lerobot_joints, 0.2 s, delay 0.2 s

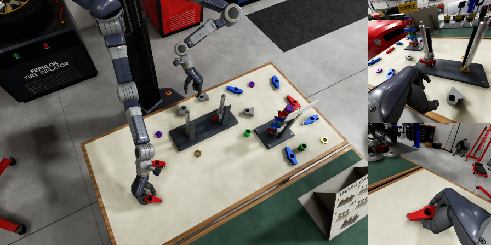R joints 35 41 -10 38 -24 -41 87, 599 -575 17, 47 1 -88, 0 -100 -1, 18, tips 15 23 124, 15 69 125, 7 43 72, -10 40 64, -21 39 58. L joints 16 65 -122 108 7 -77 145, 390 -45 98, 14 -45 -88, -96 -29 0, 33, tips 15 -14 124, 15 -80 126, 6 -44 74, -10 -40 66, -22 -39 59. Torso joints 637. Base. Camera 877 -613 1094, -35 35 -87, 74 67 -2
{"right_j1.pos": 35.5, "right_j2.pos": 40.8, "right_j3.pos": -10.0, "right_j4.pos": 37.8, "right_j5.pos": -24.2, "right_j6.pos": -41.2, "right_j7.pos": 87.1, "right_grip.pos": 18, "right_thumb_x.pos": 15.3, "right_thumb_y.pos": 23.3, "right_thumb_z.pos": 124.3, "right_index_x.pos": 15.4, "right_index_y.pos": 68.6, "right_index_z.pos": 125.2, "right_middle_x.pos": 6.5, "right_middle_y.pos": 43.5, "right_middle_z.pos": 71.7, "right_ring_x.pos": -9.6, "right_ring_y.pos": 39.9, "right_ring_z.pos": 63.9, "right_little_x.pos": -21.3, "right_little_y.pos": 39.1, "right_little_z.pos": 57.6, "left_j1.pos": 16.1, "left_j2.pos": 64.5, "left_j3.pos": -121.9, "left_j4.pos": 108.3, "left_j5.pos": 7.1, "left_j6.pos": -77.4, "left_j7.pos": 145.3, "left_grip.pos": 34, "left_thumb_x.pos": 14.8, "left_thumb_y.pos": -14.1, "left_thumb_z.pos": 124.3, "left_index_x.pos": 15.0, "left_index_y.pos": -80.0, "left_index_z.pos": 125.5, "left_middle_x.pos": 6.4, "left_middle_y.pos": -43.8, "left_middle_z.pos": 74.1, "left_ring_x.pos": -9.5, "left_ring_y.pos": -40.2, "left_ring_z.pos": 65.9, "left_little_x.pos": -21.7, "left_little_y.pos": -39.2, "left_little_z.pos": 59.0, "t1.pos": 637.0, "forward.pos": 0.0, "left.pos": 0.0, "turn_left.pos": 0.0}

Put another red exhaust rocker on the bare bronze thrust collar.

{"right_j1.pos": 35.5, "right_j2.pos": 40.2, "right_j3.pos": -9.5, "right_j4.pos": 42.6, "right_j5.pos": -22.6, "right_j6.pos": -45.0, "right_j7.pos": 84.3, "right_grip.pos": 3, "right_thumb_x.pos": 16.3, "right_thumb_y.pos": 40.3, "right_thumb_z.pos": 120.3, "right_index_x.pos": 17.6, "right_index_y.pos": 52.4, "right_index_z.pos": 120.3, "right_middle_x.pos": 6.6, "right_middle_y.pos": 43.5, "right_middle_z.pos": 67.1, "right_ring_x.pos": -9.5, "right_ring_y.pos": 39.9, "right_ring_z.pos": 59.2, "right_little_x.pos": -20.3, "right_little_y.pos": 40.1, "right_little_z.pos": 54.7, "left_j1.pos": 16.2, "left_j2.pos": 64.5, "left_j3.pos": -121.9, "left_j4.pos": 108.4, "left_j5.pos": 7.1, "left_j6.pos": -77.4, "left_j7.pos": 145.3, "left_grip.pos": 34, "left_thumb_x.pos": 14.6, "left_thumb_y.pos": -14.3, "left_thumb_z.pos": 124.3, "left_index_x.pos": 15.1, "left_index_y.pos": -80.3, "left_index_z.pos": 125.5, "left_middle_x.pos": 5.7, "left_middle_y.pos": -43.9, "left_middle_z.pos": 73.9, "left_ring_x.pos": -9.5, "left_ring_y.pos": -40.2, "left_ring_z.pos": 66.1, "left_little_x.pos": -21.5, "left_little_y.pos": -39.2, "left_little_z.pos": 59.1, "t1.pos": 637.0, "forward.pos": -0.1, "left.pos": 0.0, "turn_left.pos": 0.0}
